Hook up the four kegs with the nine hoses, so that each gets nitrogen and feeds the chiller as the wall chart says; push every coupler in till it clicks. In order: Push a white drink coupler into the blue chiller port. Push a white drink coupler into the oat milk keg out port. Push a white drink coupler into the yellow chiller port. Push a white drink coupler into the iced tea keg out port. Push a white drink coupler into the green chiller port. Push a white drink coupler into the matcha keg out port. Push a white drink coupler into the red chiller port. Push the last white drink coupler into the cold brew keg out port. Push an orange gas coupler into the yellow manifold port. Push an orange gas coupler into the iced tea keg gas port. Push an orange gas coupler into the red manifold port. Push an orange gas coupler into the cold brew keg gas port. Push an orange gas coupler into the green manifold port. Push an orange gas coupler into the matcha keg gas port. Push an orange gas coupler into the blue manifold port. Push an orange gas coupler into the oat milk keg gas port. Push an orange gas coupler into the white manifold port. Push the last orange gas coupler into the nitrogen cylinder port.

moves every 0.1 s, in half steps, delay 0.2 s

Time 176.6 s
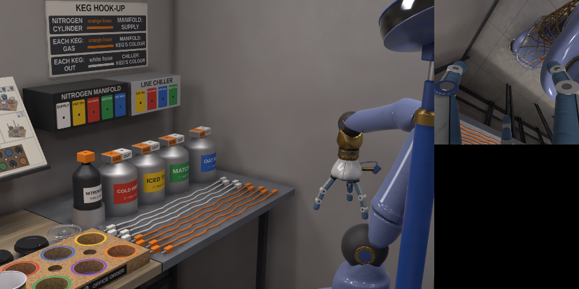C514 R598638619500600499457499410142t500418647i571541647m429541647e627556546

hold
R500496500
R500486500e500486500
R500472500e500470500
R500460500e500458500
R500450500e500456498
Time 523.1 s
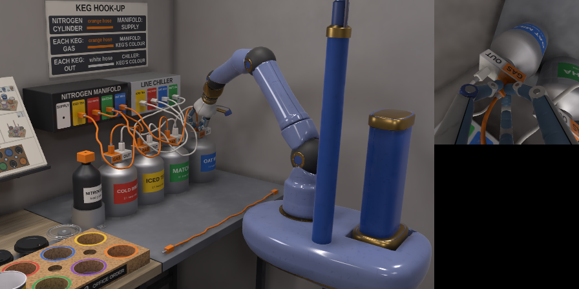C514 R482611760473582550444529422007t500484646i504501641m486507646e534536659

R503494494t500498500i503502501m498500500
R506480489t500497500i504502501m497501500
R511464480t500497499i503502500
R515450472t500500499i500500499m500500499
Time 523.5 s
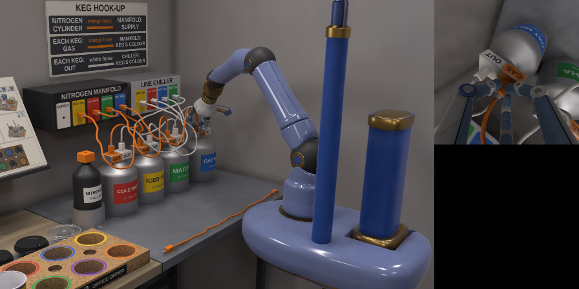C514 R482611760473582550444528422012t500482646i505502641m484508646e534535659

R517426468t500501500i505503503m500501500
R519404469t500501501i507505505
R524392465t500500501i508505505m499502501e525466456
R527394458498500500500t500499501i506504503m499501501
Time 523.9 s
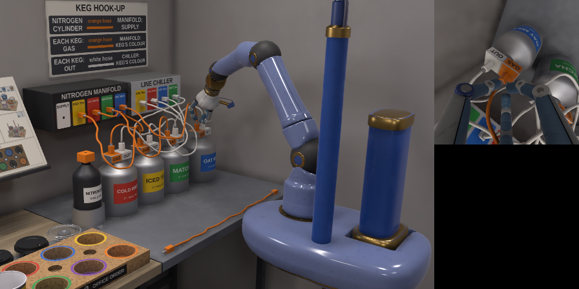C514 R485600754473582550444528422015t500480646i508504641m483509645e538530653

R520420428489504502500t500499500
R514452399481508505500i503502501
R509478384471512503500
R506490379465514500500
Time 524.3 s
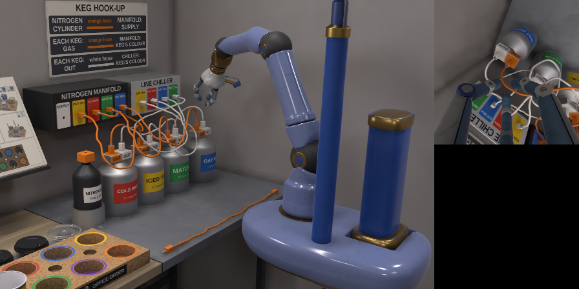C514 R490579741472584547442524422023t500480647i516509646m482510647e547520639

R504498377460518498500
R502500377454520495500
R502500377451520492500
R502500379451520490500
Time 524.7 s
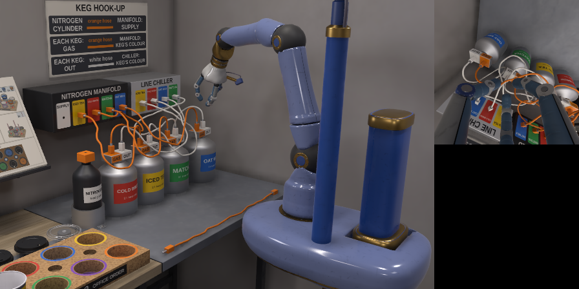C514 R492577716475593529433505426025t500480646i518510646m482510647e553517630

R504500379451522490500
R504502379451524490500
R502510379453526492500
R497522380456526495500
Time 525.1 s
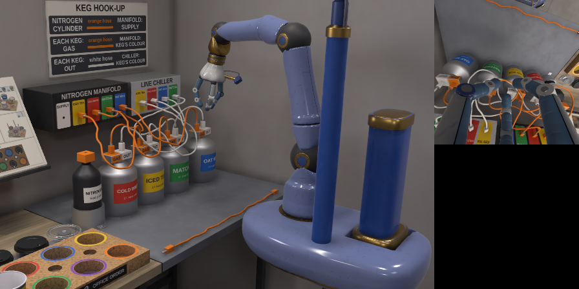C514 R493578690483599500422487439025t500480646i518510647m482510647e555516627

R492538385462526500500
R487556393465526504500
R484570400466526507500
R483578406466526507500
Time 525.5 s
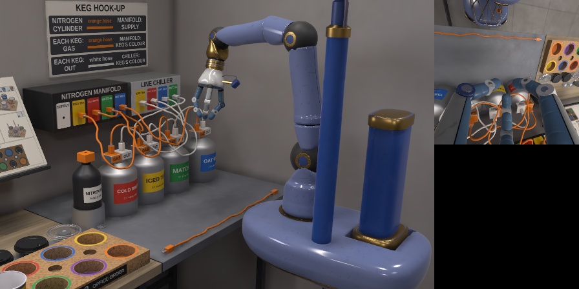C514 R492582668483596478413475458025t500480646i518510647m482510647e559515624

R480582410466526507500
R480582410467526505500
R480582410469524503500
R480584410471522503500
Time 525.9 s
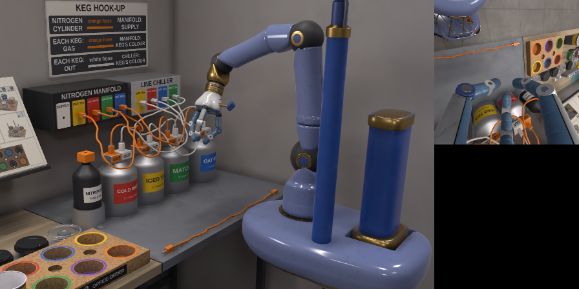C514 R487600645472587459408463485025t500480646i518510647m482510647e562514621

R481584408471520503500
R481582408471520501500
R480582410474518500500
R480586412476514500500
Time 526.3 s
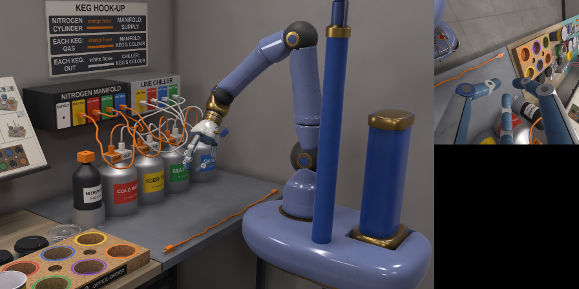C514 R484614627464578448408461504025t500480646i518510647m482510647e557515623

R478594423484510501500e403532521
R478604438490508500500
R478612464
R479614491
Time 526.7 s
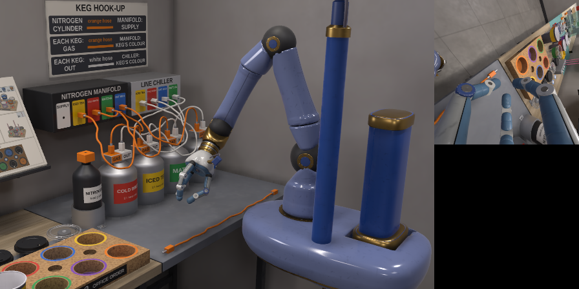C514 R478635608459568440409463520025t500480646i518510647m482510647e535522628

R483590505500502502500
R489560506
R497530504
R500510502
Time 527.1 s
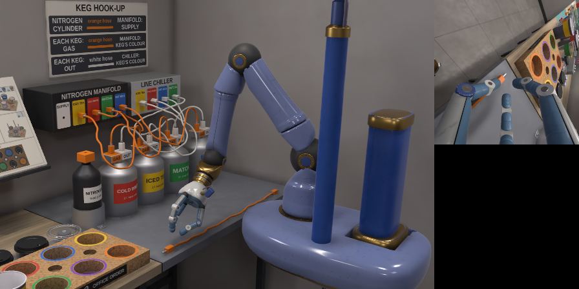C514 R474655605458567439410463522025t500480646i518510647m482510647e517535635

hold
hold
R493504491502500498500
R487508482505500497500
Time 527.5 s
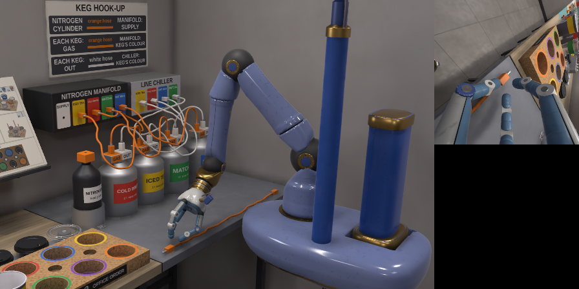C514 R474657606457567440410463522025t500480646i518510647m482510647e516536635

R483512477505500497500
R485516477505500497500
R490518484
R495518491
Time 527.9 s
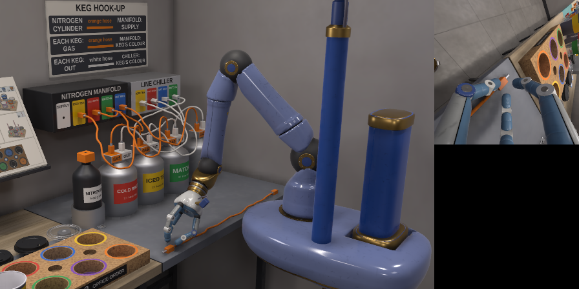C514 R471660602459570442409464521025t500480646i518510647m482510647e514537632

R498516498
R500514502
R500508502
R500504500
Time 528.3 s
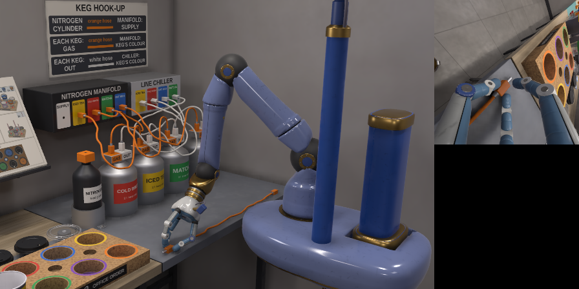C514 R470663601459571442409465521025t500480646i518510647m482510647e511540632

R500504500
hold
Rt500498501
hold
Rt500497502
hold
R500500502
Rt500496502
R500500500
Rt500501501i498499500m502499500
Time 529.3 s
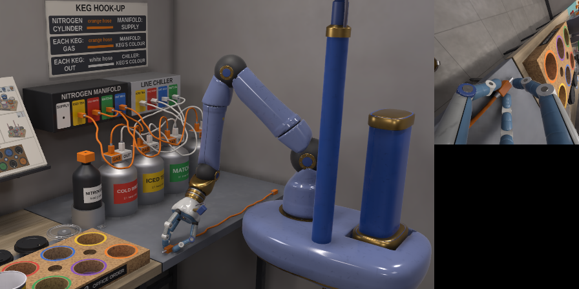C514 R470664601459571442409465521024t500480647i518510647m482510647e511540632

Rt500504500i496498500m504498500
hold
Rt500505498i494497498m506497498
Rt500509496i489494494m512493494
Rt500507497i493496496m508495496
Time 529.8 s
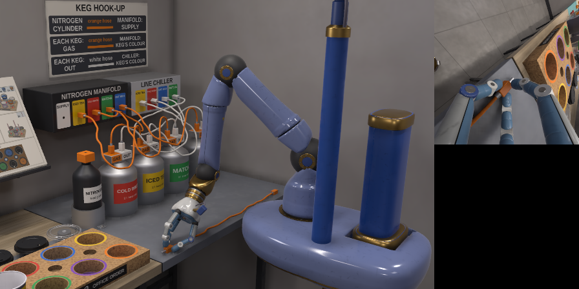C514 R470664601459571442409465521017t500484647i514508646m485509647e511540632

Rm506494497
Ri501500501m505493497
R500498500t500506497i500500501m506492496
R500492500t500507497i499500500m507491495
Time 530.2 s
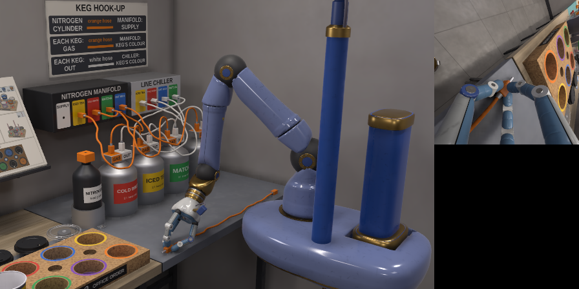C514 R470664601459571442409464521011t500485646i508505643m487510646e511540632

R500484500t500508497i497498499m508491495
R500472500t500511495i493496496m512488492
R500462500
R500460500t500511494m513487491
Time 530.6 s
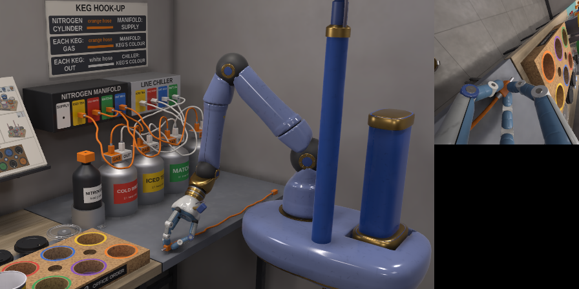C514 R470661601459571442409464521010t500485646i508505644m487509646e512538632

R500464500
R500470500
R500476500t500512494m513486490
R500486500
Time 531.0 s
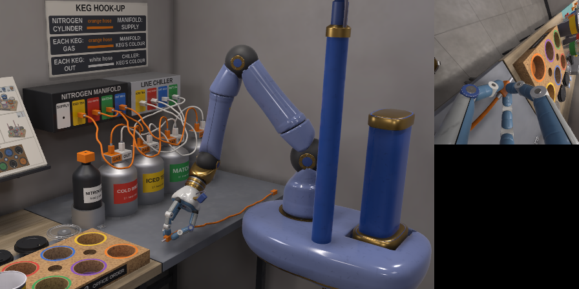C514 R470653601459571442409464521008t500485646i506504642m487509646e520531630

Rt500513493m514485489
Ri495497497
Rt500514493m514484489
R498494502i494497497m515484489
R493472507i494497496m515484488
